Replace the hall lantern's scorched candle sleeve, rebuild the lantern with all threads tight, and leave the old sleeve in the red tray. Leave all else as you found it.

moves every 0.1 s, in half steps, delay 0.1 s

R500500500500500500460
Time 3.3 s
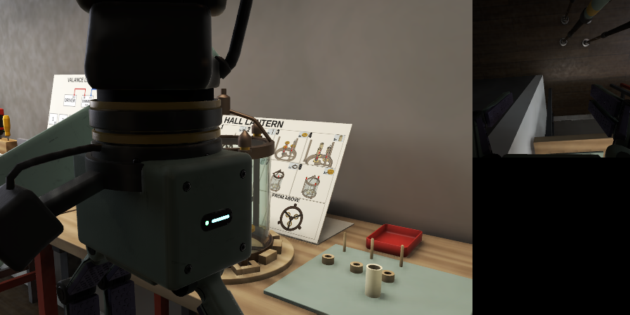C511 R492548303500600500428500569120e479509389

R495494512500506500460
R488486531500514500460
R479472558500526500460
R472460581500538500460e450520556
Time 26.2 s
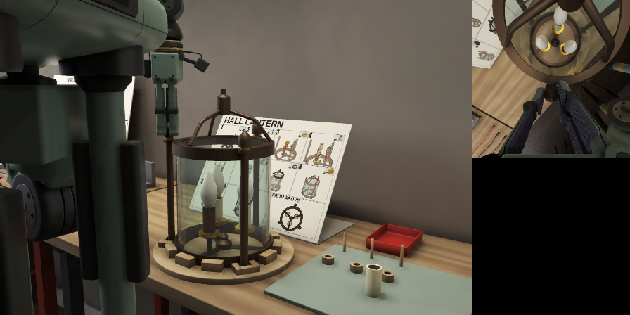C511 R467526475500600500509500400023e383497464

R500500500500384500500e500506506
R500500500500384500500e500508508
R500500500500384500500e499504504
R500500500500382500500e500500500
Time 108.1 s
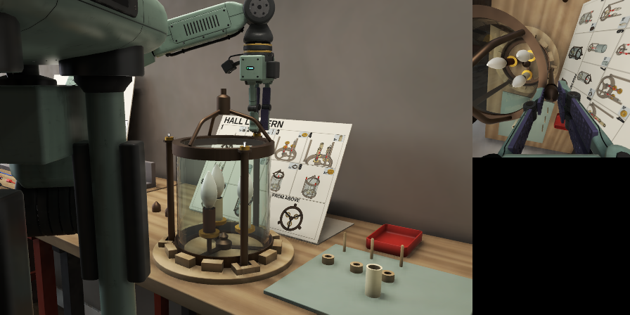C511 R514526493500600500542500591023e429495483

hold
hold
R500500500500526500500
R500500500500570500500
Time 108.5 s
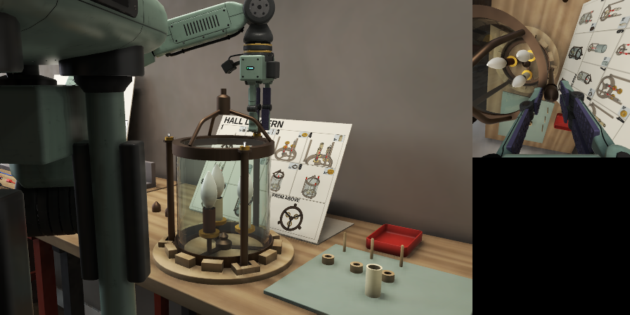C511 R514526493500600500542500591031e429495483

R500500500500602500500
R500500500500616500500e517546530
R500500500500618500500
R500502500500616500500
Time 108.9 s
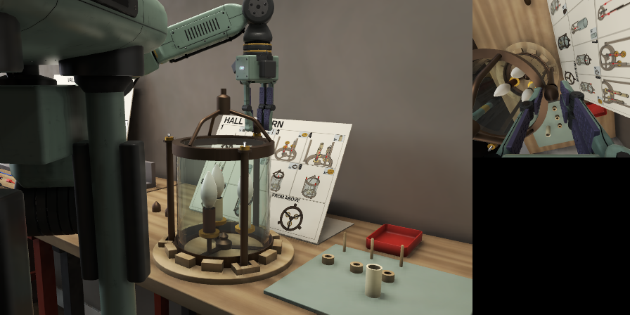C511 R514526493500600500587500549031e432502488

R500502500501618502500e512520511
R500500500502618501500e505504503
R500498500502618499500e499498498
R500500500500618500500e499498498
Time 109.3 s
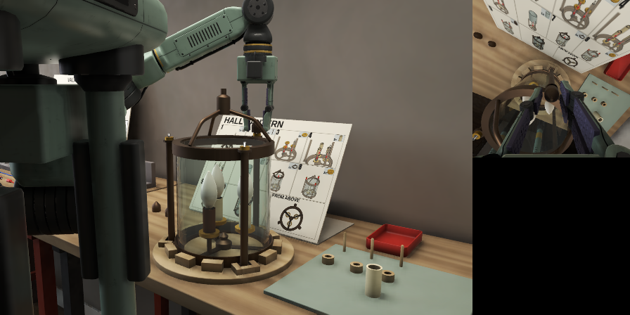C511 R514526493500600500595500468031e434507491

R500500500500614500500e500498500
R502500499500616500500e500500500
R500500500500616500500e500500500
R500500500500616500500e500500500
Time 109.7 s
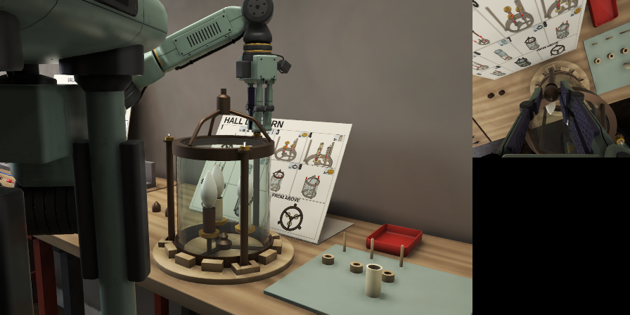C511 R514526493500600500539500408031e434507491

R500500500500616500500e500498500
R500500500500616500500e500500500
R500500500500616500500e500500500
R500500500500616500500e500500500
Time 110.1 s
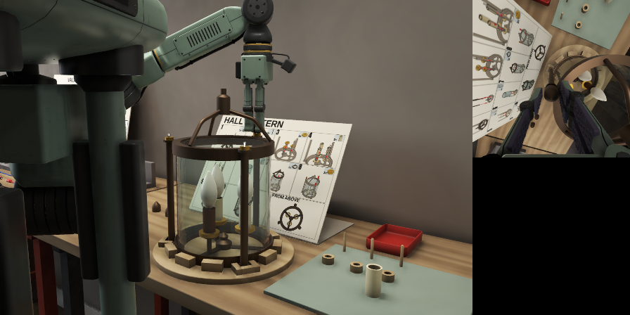C511 R514526493500600500458500409031e434507491

R500500500500618500500e500500500
R500500500501616502500e500500500
R500500500500616500500e500500500
R500500500500618500500e500500500
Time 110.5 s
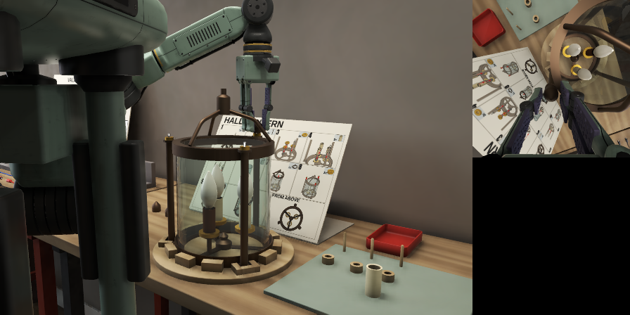C511 R514526493500600500405500470031e434507491

R500500500500618500500e500500500
R500500500500616500500e502498499
R500500500500616500500e500500500
R500500500500618500500e500500500
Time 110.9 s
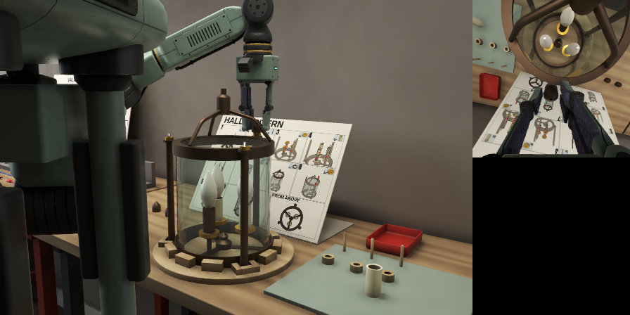C511 R514526493500600500414500551031e434507491

R500500500500592500500e500500500
R500500500500548500500
R500500500
hold
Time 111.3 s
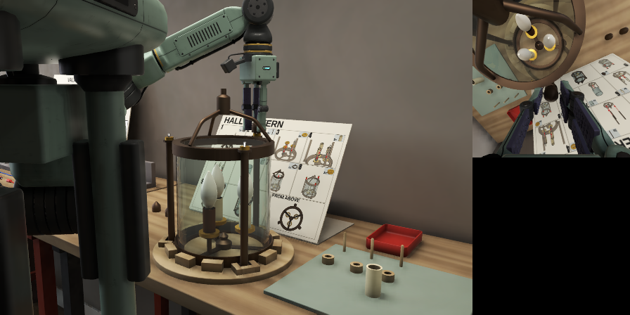C511 R514526493500600500460500592031e434507491

hold
R500500500500500500488
hold
hold
hold
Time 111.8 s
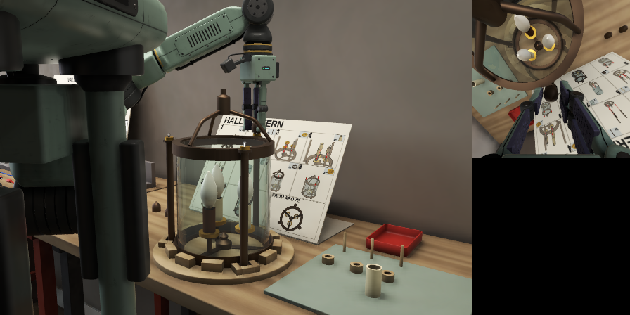C511 R514526493500600500461500592027e434507491

hold
hold
R500500500502474499495
R500500500502430499500
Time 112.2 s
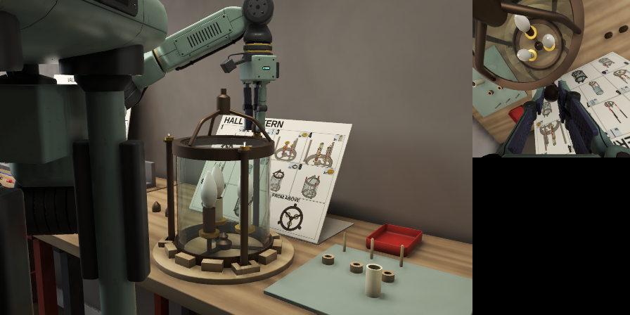C511 R514526493500600500461500592023e434507491

R500500500500396500500
R500500500500386500500e484456473
R500500500500384500500e487464477
R498500501500382500500e494480487
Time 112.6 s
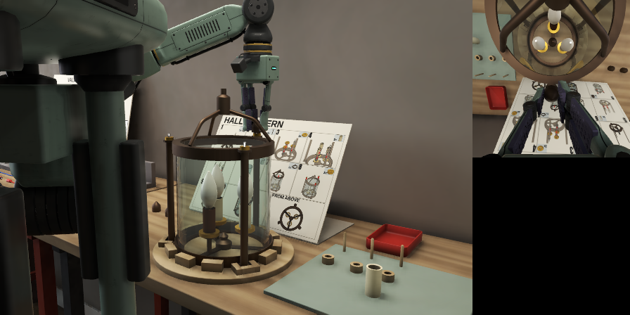C511 R514526493500600500414500551023e431501487

R498500501500382500500e499498498
R498500501500384500500e501504504
R500500500500384500500e501502502
R498500501500384500500e501502502
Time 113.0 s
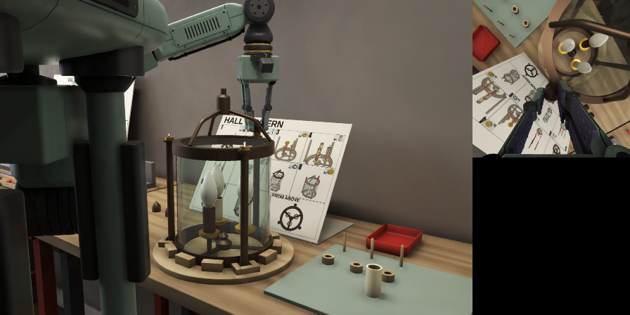C511 R514526493500600500404500470023e430499486

R498500501500382500500e499498498
R498500501500384500500e500500500
R498500501500380500500e498500499
R498500501500382500500e498498499
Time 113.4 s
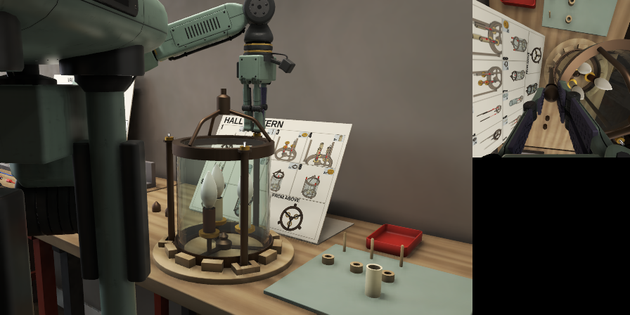C511 R514526493500600500458500409023e431499486

R498500501500384500500e498500501
R500500500500384500500e501504502
R500500500500382500500e500502500
R499500498500384500500e499504502
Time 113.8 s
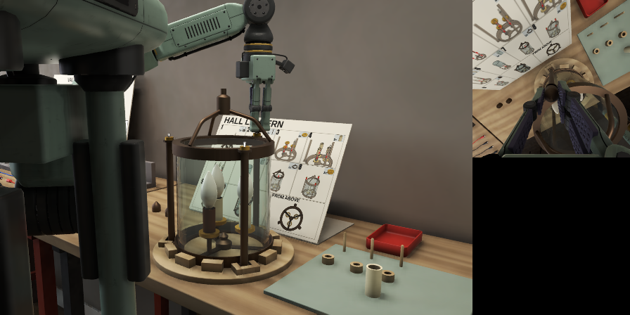C511 R514526493500600500540500408023e431499486

R499500498500384500500e498498499
R500500500500384500500e498500501
R500500500500382500500e498500499
R500500500500382500500e498498499
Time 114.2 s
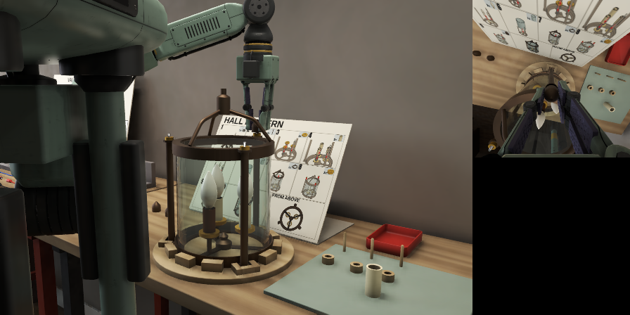C511 R514526493500600500594500467023e430499486

R500500500500382500500e500500500
R500500500500384500500e501504502
R500500500500384500500e500502500
R500500500500384500500
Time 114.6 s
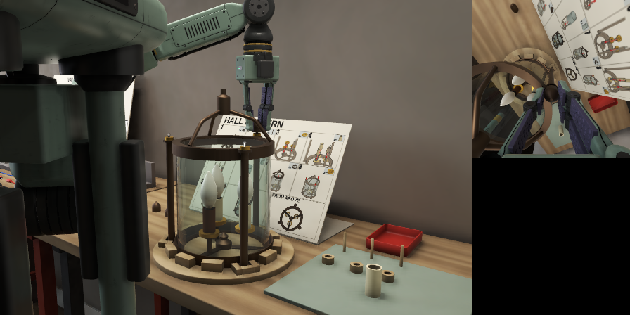C511 R514526493500600500587500549023e430499486

R500500500500408500500e491476484
R500500500502452499500
hold
hold
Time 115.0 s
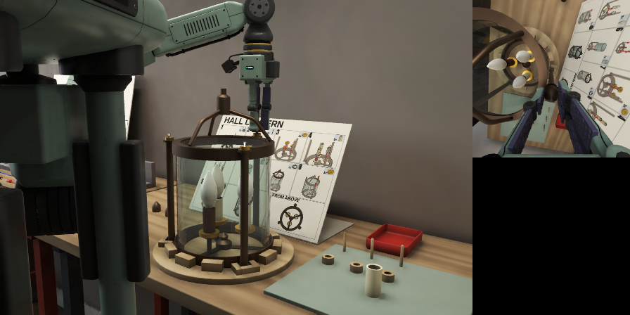C511 R514526493500600500542500591023e429495484

hold
R500500500500500500510
R500500500500500500508
hold
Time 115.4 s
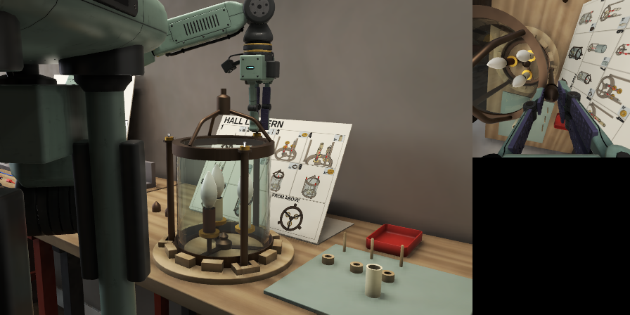C511 R514526493500600500541500591025e429495483

hold
R500500500500526500500
R500500500500570500500
R500500500500602500500e514542527
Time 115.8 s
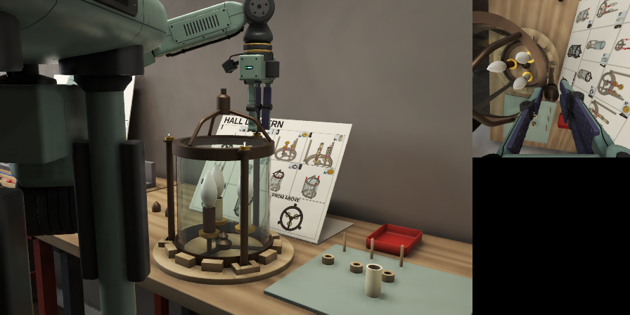C511 R514526493500600500553500585031e429496484

R500500500500616500500
R500500500500616500500
R500500500500618500500
R500500500501616502500e512518511
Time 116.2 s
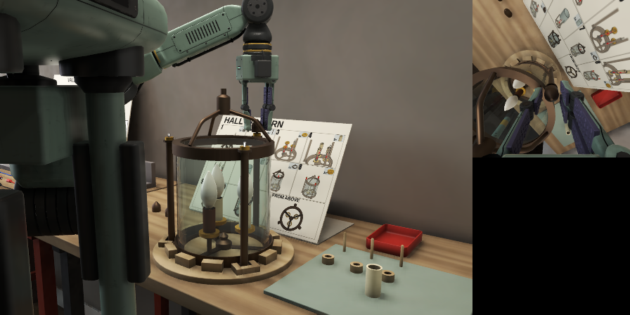C511 R514526493501600500598499520031e432504489

R500502500501618502500e505504503
R500500500500616500500e500498500
R500500500500616500500e500500500
R500500500500616500500e500500500
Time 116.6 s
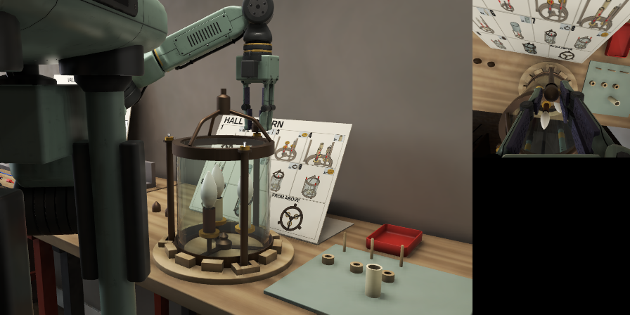C511 R514526493500600500580500440031e434507491

R502500499500618500500e500500500
R500500500500616500500e500500500
R500500500500616500500e500500500
R500500500500618500500e498500499
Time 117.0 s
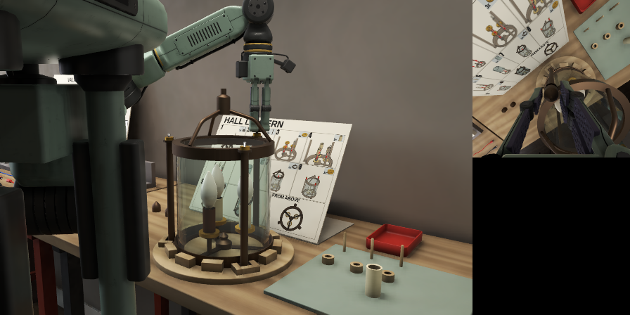C511 R514526493500600500509500400031e434507491

R500500500500616500500e499498498
R500500500500616500500e500500500
R500500500500616500500e500500500
R500500500500618500500e500500500
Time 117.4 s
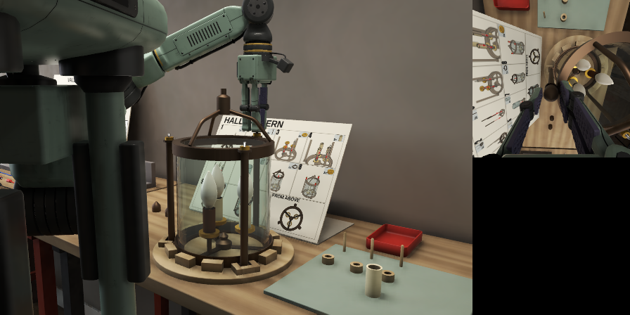C511 R514526493500600500432500427031e434507490

R500500500500616500500e500500500
R500500500500618500500e500500500
R500500500500614500500e500500500
R500500500500592500500e500500500
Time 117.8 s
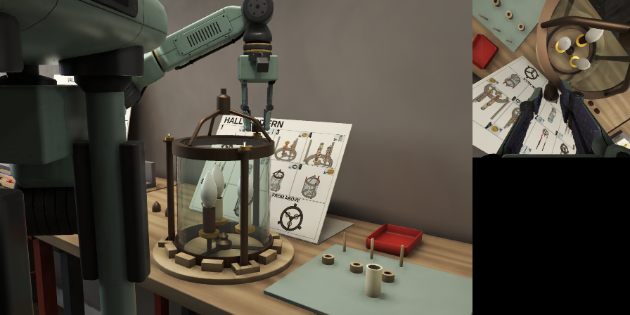C511 R514526493500600500400500502031e434507491

R500500500500546500500
R500500500
hold
hold
R500500500500500500488
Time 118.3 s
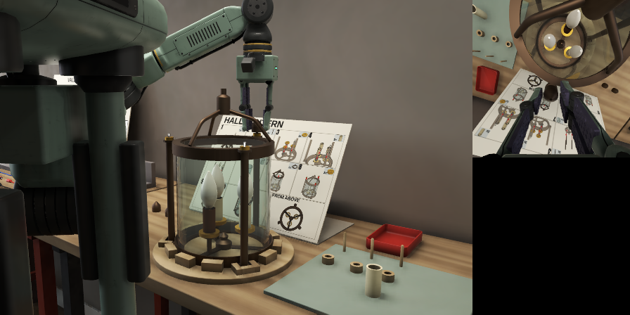C511 R514526493500600500405500532031e434507491

hold
hold
hold
hold
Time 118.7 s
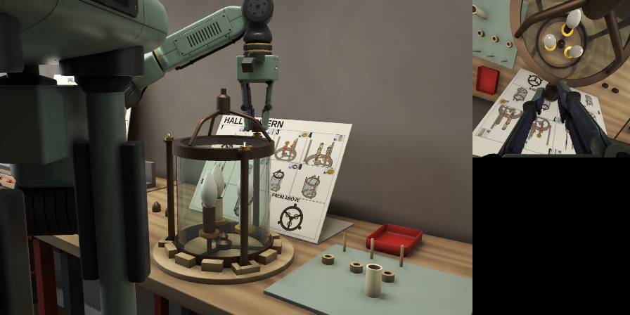C511 R514526493500600500405500532024e434507491

R498500501500500500495
R498500501500474500500
R498500501500430500500
R498500501501396502500
